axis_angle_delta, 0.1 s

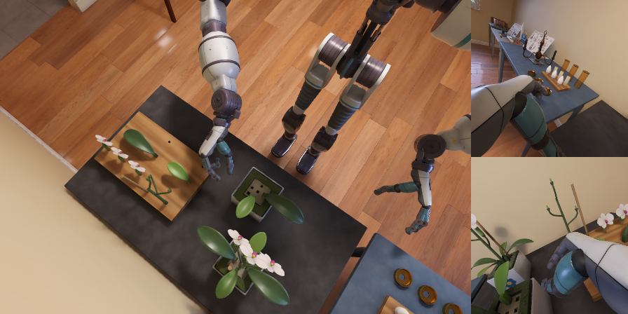R 594 -141 158, 37 75 -55, 89 -46 -2, 13, tips 21 35 153, 23 82 155, 8 54 93. L 342 422 131, 74 -27 -61, -35 -94 0, 119, tips 21 22 147, 30 -138 149, 6 -138 150. Base. Camera 786 56 1147, -26 -19 -95, -59 81 0

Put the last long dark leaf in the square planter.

right position: 0.3 -3.8 -1.0; rotation: 0.05 -0.06 -1.00 9.4; gripper: 1.3; thumb: 0.0 0.0 0.0; index: 0.0 0.0 0.0; middle: 0.0 0.0 0.0
left position: 0.0 0.0 0.0; rotation: 0.40 -0.10 0.91 0.1; thumb: 0.0 0.0 0.0; index: 0.0 0.0 0.0; middle: 0.0 0.0 0.0
base: 0.0 0.0 0.0
